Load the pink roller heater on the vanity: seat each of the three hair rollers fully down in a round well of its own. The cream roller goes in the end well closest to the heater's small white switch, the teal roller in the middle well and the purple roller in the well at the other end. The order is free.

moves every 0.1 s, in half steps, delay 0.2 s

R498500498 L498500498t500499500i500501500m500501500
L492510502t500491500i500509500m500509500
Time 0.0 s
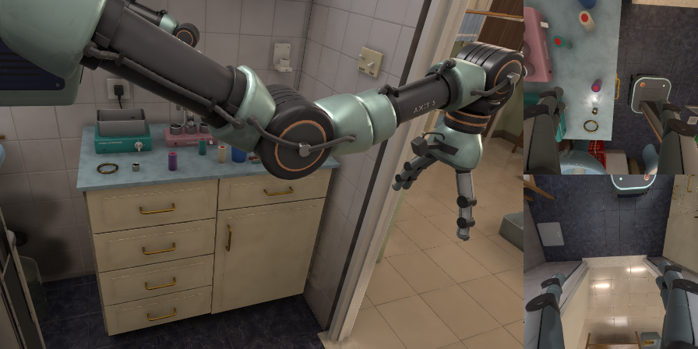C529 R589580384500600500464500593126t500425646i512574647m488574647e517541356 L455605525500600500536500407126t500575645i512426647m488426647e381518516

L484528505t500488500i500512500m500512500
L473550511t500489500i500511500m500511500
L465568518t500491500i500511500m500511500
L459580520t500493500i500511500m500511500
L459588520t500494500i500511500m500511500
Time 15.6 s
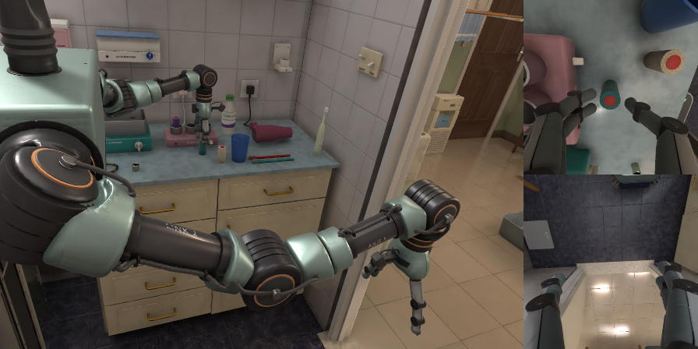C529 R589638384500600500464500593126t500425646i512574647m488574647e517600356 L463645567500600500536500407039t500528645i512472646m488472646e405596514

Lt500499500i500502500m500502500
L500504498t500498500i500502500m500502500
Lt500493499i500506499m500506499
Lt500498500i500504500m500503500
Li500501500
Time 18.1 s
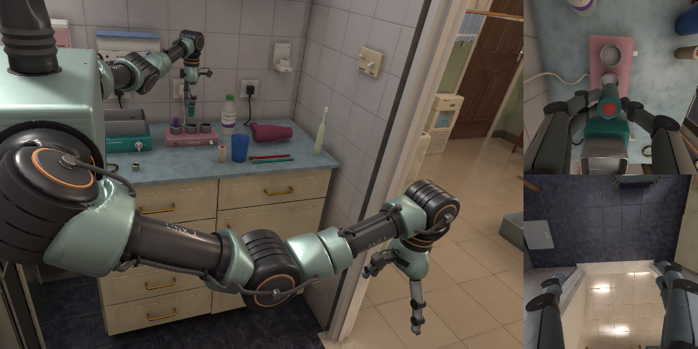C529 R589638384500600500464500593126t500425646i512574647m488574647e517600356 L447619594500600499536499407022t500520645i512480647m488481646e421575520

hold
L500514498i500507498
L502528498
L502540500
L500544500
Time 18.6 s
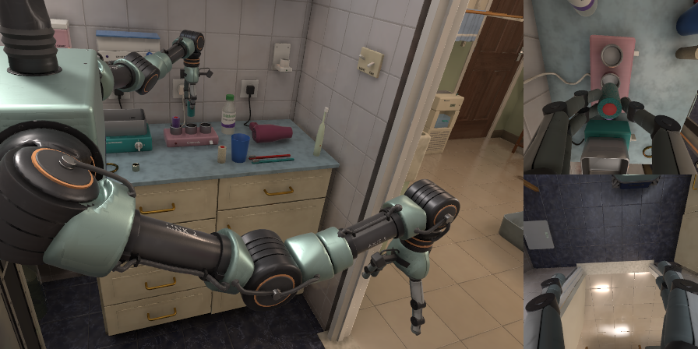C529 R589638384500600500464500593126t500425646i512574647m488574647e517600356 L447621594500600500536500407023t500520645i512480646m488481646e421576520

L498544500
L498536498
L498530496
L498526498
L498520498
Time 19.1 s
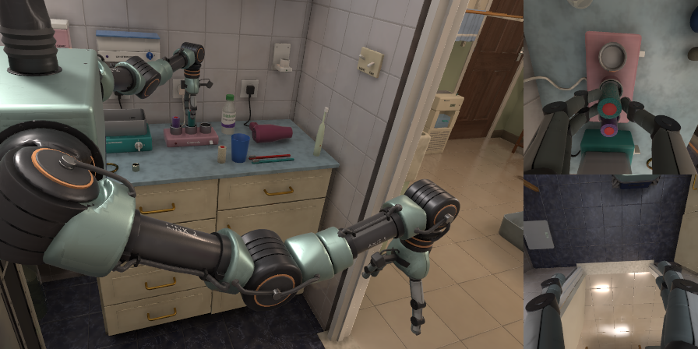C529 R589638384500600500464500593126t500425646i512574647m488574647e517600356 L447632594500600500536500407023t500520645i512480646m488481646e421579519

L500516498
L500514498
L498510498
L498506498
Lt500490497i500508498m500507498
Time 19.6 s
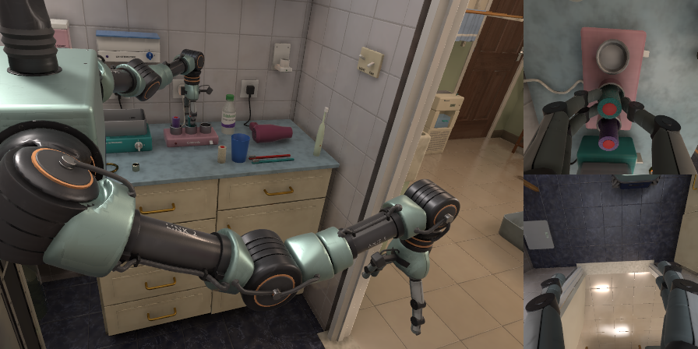C529 R589638384500600500464500593126t500425646i512574647m488574647e517600356 L447637594500600500536500407023t500520645i512480646m488481646e422580519

L498504498t500489496i500509497m500508497
Lt500488496i500510497m500509497
Lt500491497i500508498m500507498
Lt500497499i500502499m500502499
L498502498t500501500i500499500m500499500
L498500498t500502500i500498500m500498500
Lt500503500i500497500m500497500
L498498498t500504500i500496500m500496500
L498494498t500510500i500491500m500490500
L498480498t500508500
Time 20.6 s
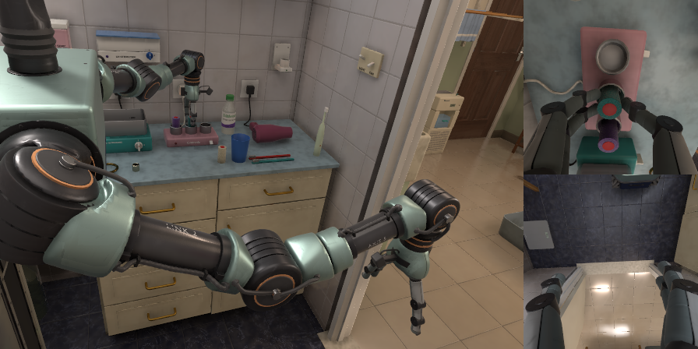C529 R589638384500600500464500593126t500425646i512574647m488574647e517600356 L447637594500600500536500407029t500524645i512477646m488478646e422580519

L498464496
L502444492
L511434482
L534450460500500498500
L555480437
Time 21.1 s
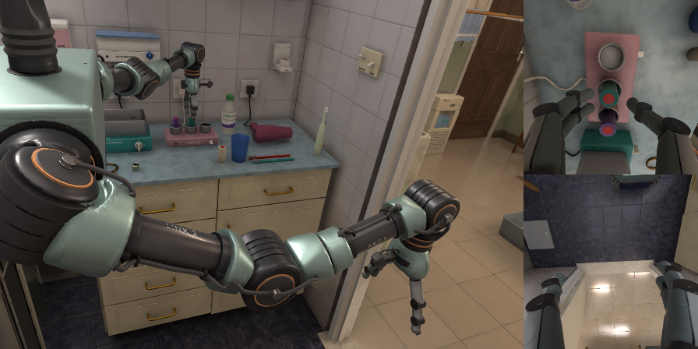C529 R589638384500600500464500593126t500425646i512574647m488574647e517600356 L449626593500600500536500407045t500531645i512469646m488469646e420579519

L566502423500500498500
L568512421
L570514419500500496500
L570516419
L566522425500500496500
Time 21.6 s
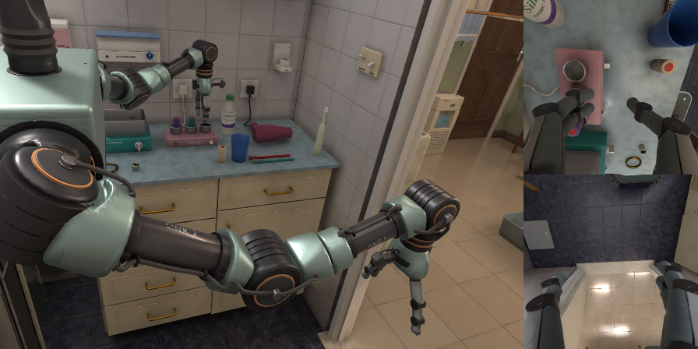C529 R589638384500600500464500593126t500425646i512574647m488574647e517600356 L466625574501600501536501407045t500531645i512469646m488469646e414589517

L563532429
L553536440
L540536452
L528530465
L517520477
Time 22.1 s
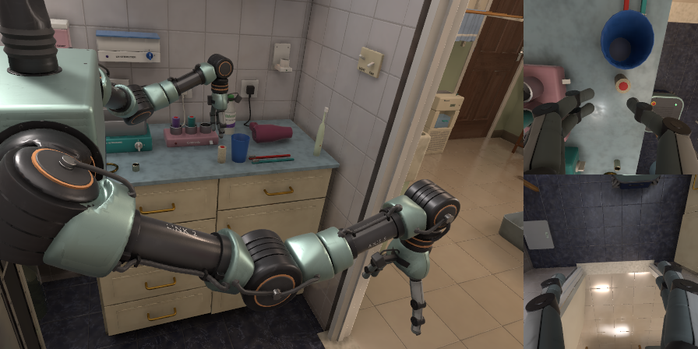C529 R589638384500600500464500593126t500425646i512574647m488574647e517600356 L481632558503600502536501407045t500531645i512469646m488469646e418599511

L509510488
hold
hold
hold
hold
L498512498t500499500i500501500m500501500
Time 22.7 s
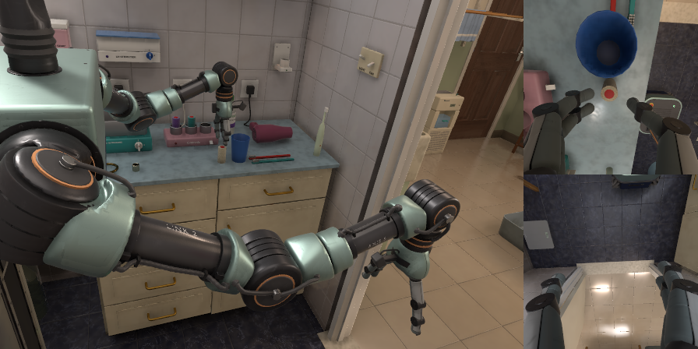C529 R589638384500600500464500593126t500425646i512574647m488574647e517600356 L483635555503600501536500407045t500531645i512469646m488469646e420601510

L500526500498500502500t500495499i500504499m500504499
L500538500498500504500t500499500i500501500m500501500
L500540500500500504500t500494499i500505499m500505499
L498536498500500504500t500501501i500500501m500500501
L498530498t500498501i500503501m500503501
L500522498t500491501i500510501m500510501
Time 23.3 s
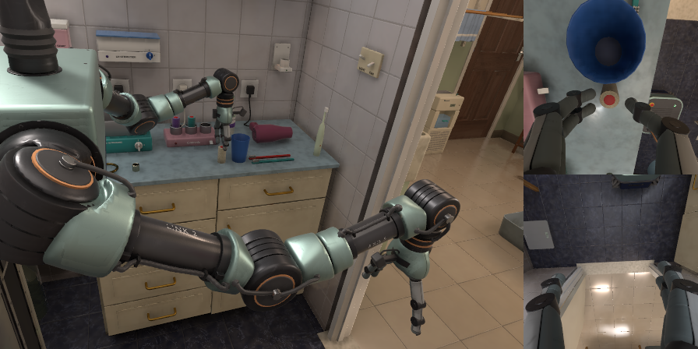C529 R589638384500600500464500593126t500425646i512574647m488574647e517600356 L484643555501600500536500407039t500528645i512472646m488472646e422604508

L498518498t500498500i500502500m500501500
Lt500493498i500506498m500505498
Lt500496500i500505500m500505500
Lt500495499i500505499m500505499
L498500500t500492498i500507499m500507499
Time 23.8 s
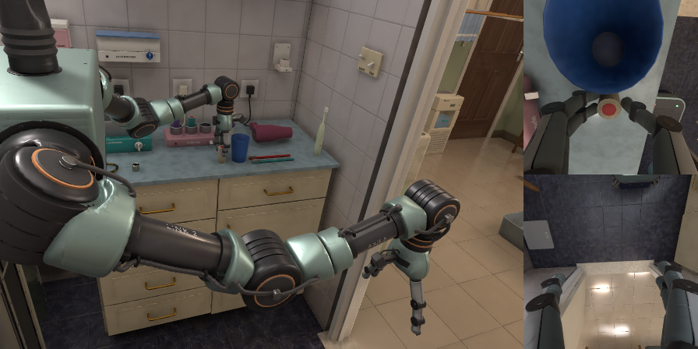C529 R589638384500600500464500593126t500425646i512574647m488574647e517600356 L483648555500600500536500407028t500522645i512478646m488477646e422605507

Lt500488495i500509497m500509497
hold
Lt500488496i500509497m500509497
hold
L498498498i500510497
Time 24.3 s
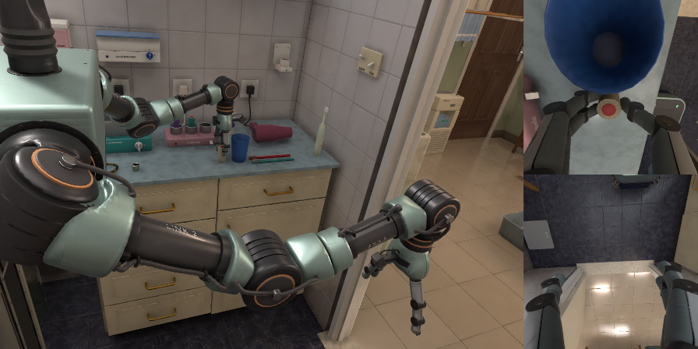C529 R589638384500600500464500593126t500425646i512574647m488574647e517600356 L483647555500600500536500407023t500520644i512480646m488480646e422605507

L496482504500500498500
L494464510502500496500
L489438518502500494500
L485422521502500494500
L483410527502500492500
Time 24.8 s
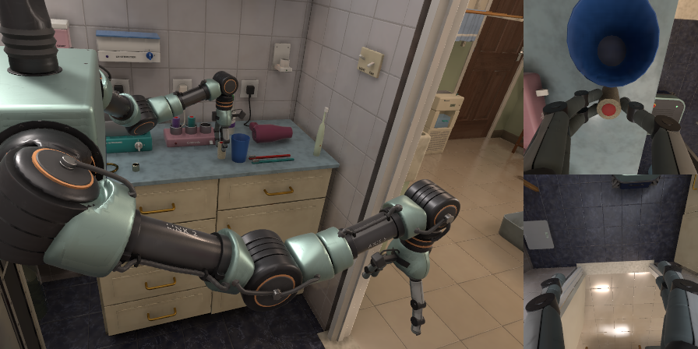C529 R589638384500600500464500593126t500425646i512574647m488574647e517600356 L482638558503600501536500407022t500520645i512481646m488480646e420602509

L478408537502500492500
L469422553502500494500
L461440570502500496500
L456466584502500500500
L454486590504500502500
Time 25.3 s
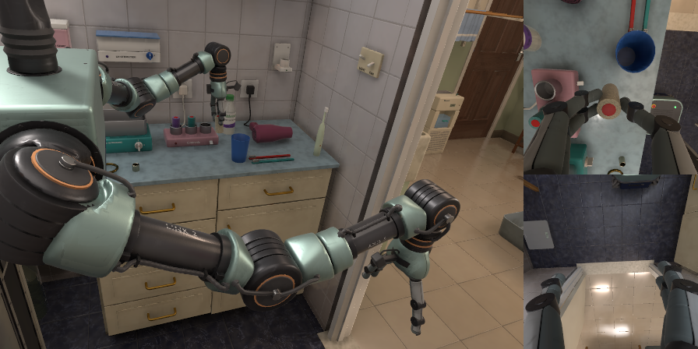C529 R589638384500600500464500593126t500425646i512574647m488574647e517600356 L476619570508600503536500407022t500520645i512481646m488480646e419590516

L454500590506500504500
L454504586508500504500
L463508572508500502500
L469510557508500500500
L478508541510500500500
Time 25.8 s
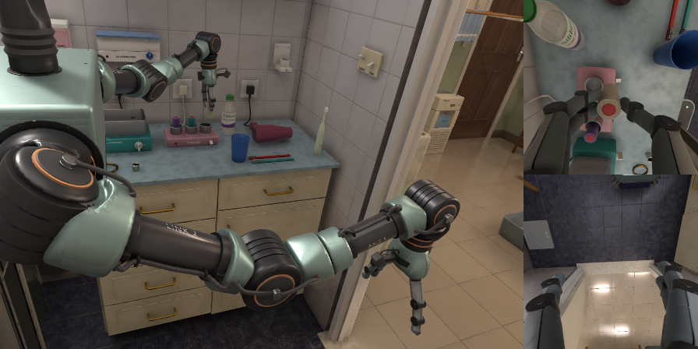C529 R589638384500600500464500593126t500425646i512574647m488574647e517600356 L464618593506600506536504407022t500520645i512481646m488480646e428577518

L485506525510500498500
L491504514
L496502504504500500500
L500500498
hold
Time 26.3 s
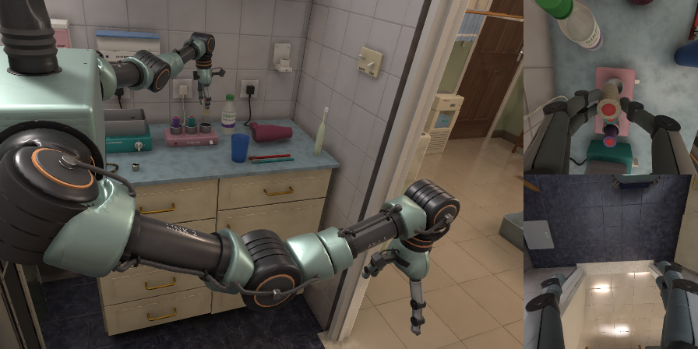C529 R589638384500600500464500593126t500425646i512574647m488574647e517600356 L461619600507599512536508407022t500520645i512481646m488480646e429572519

hold
L498512494
L498526490
L498540490500500502500
L498544492502500502500
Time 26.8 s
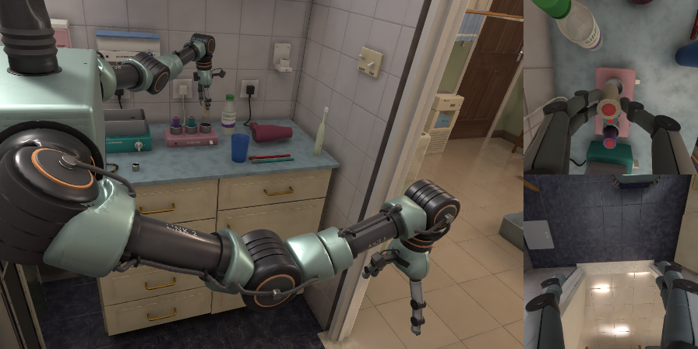C529 R589638384500600500464500593126t500425646i512574647m488574647e517600356 L461623599506599512536509407022t500520645i512481646m488480646e428576519

L500542492
L498536496
L500528498500500500500
L500526498500500502500
L500520498
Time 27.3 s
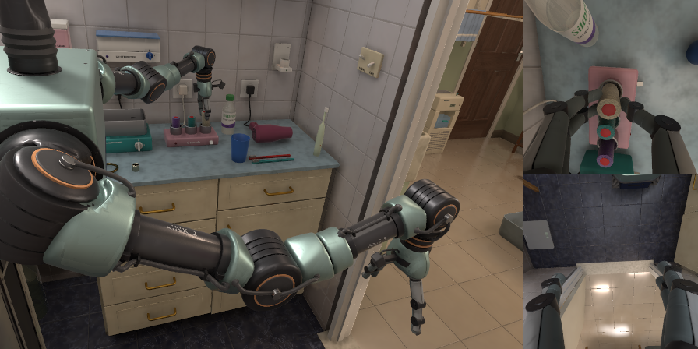C529 R589638384500600500464500593126t500425646i512574647m488574647e517600356 L461632598505599513536510407022t500520645i512481646m488480646e426581518

L500516498
L498512500
L498510500
L498506498
hold
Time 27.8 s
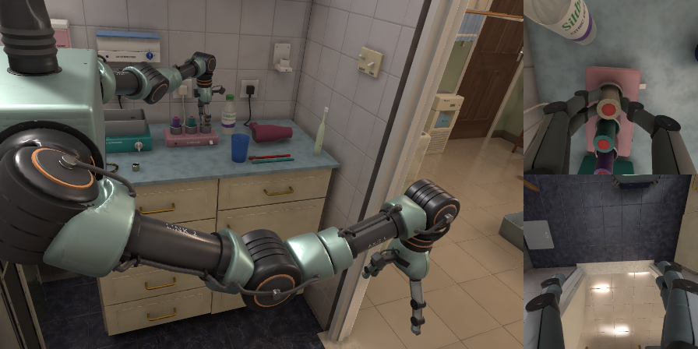C529 R589638384500600500464500593126t500425646i512574647m488574647e517600356 L461636598505599513536510407022t500520645i512481646m488480646e428580517

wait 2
L498504498t500494499i500505499m500505499
L498502498t500501500i500501500m500501500
Lt500502500i500498500m500498500
L498502498t500503500i500497500m500497500
L498500498t500503500i500496500m500496500
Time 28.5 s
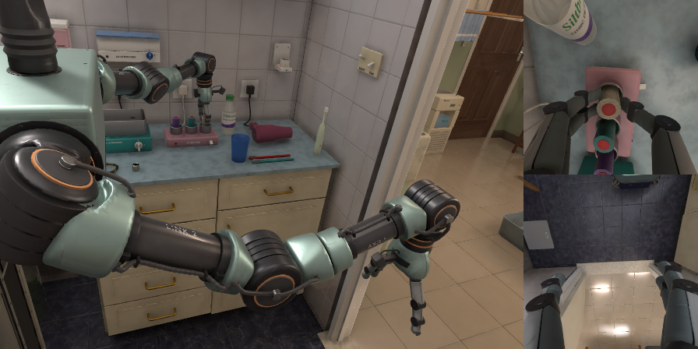C529 R589638384500600500464500593126t500425646i512574647m488574647e517600356 L461636598505599513536510407024t500521645i512480647m488479646e428581517

L498494496t500508500i500491500m500492500
L498482496500500502500t500508500i500491500
L498468498t500507500m500494500
L500446496496500502500i500497500
L498434490
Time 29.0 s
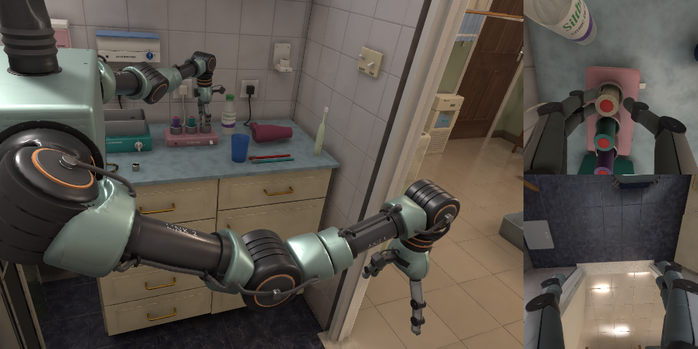C529 R589638384500600500464500593126t500425646i512574647m488574647e517600356 L461633598504599512536510407042t500530645i512470647m488471646e428580518

L499436472494500500500
L498448454494500500500
L499462442494500500500
L499476438494500502500
L501484444494500500500
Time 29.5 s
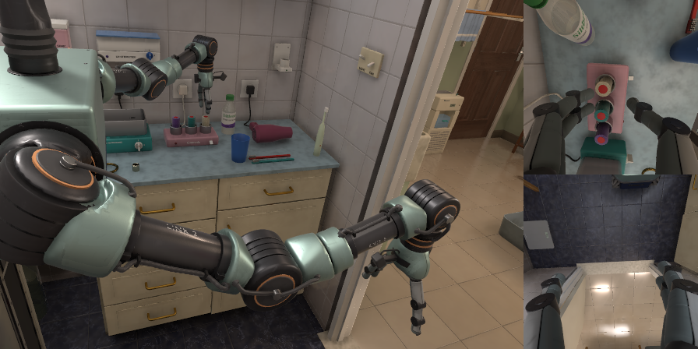C529 R589638384500600500464500593126t500425646i512574647m488574647e517600356 L462619590503600508536506407045t500531645i512469647m488469646e422581518

L500490456
L499496472
L499500486
hold
hold
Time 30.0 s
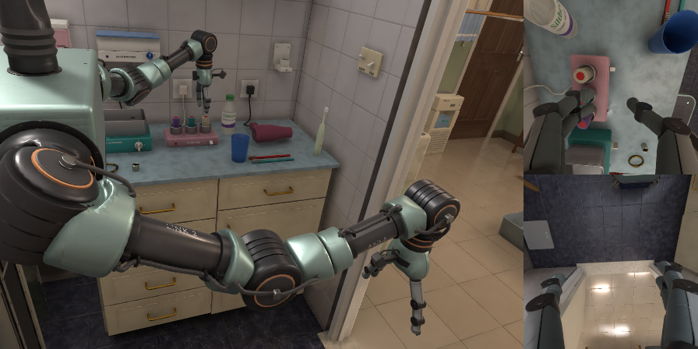C529 R589638384500600500464500593126t500425646i512574647m488574647e517600356 L462616581503600506536504407045t500531645i512469647m488469646e414584518

hold
hold
hold
hold
hold
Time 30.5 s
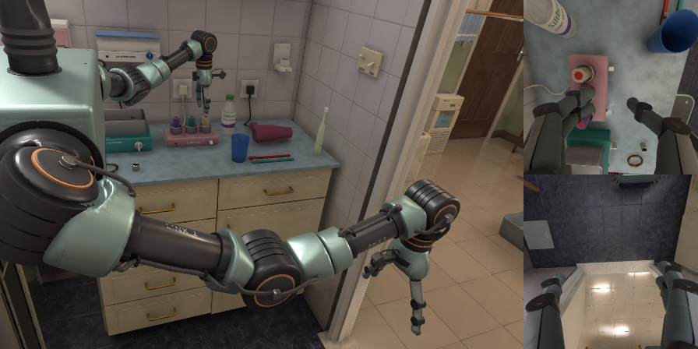C529 R589638384500600500464500593126t500425646i512574647m488574647e517600356 L462616581503600505536504407045t500531645i512469647m488469646e414584518

hold
hold
hold
hold
hold
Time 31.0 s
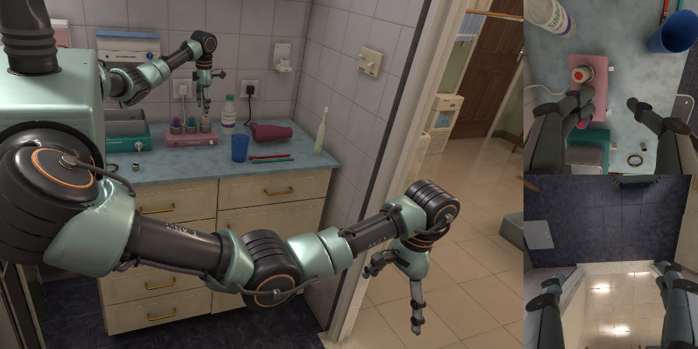C529 R589638384500600500464500593126t500425646i512574647m488574647e517600356 L462616581503600505536504407045t500531645i512469647m488469646e414584518

done
